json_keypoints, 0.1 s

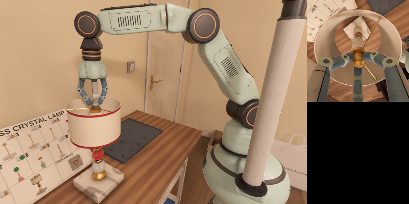R 472 346 385, 0 0 -100, -90 -43 0, 23, tips 0 -18 147, 18 10 147, -17 10 147. Base. Camera 13 726 612, 46 -81 -35, -86 -51 7
{"arm": {"points": [471.7, 346.1, 504.5, 491.1, 355.7, 384.5, 451.9, 337.0, 384.5], "thumb": [0.0, -18.4, 147.0], "index": [17.9, 10.4, 147.0], "middle": [-17.5, 9.9, 147.1]}, "base": [0.0, 0.0, 0.000]}

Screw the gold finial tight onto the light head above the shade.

{"arm": {"points": [471.6, 345.8, 503.8, 482.6, 351.4, 383.8, 460.1, 340.7, 383.8], "thumb": [0.0, 1.6, 135.4], "index": [-8.9, -5.3, 128.4], "middle": [9.8, -5.8, 128.5]}, "base": [-0.1, 0.1, 0.000]}
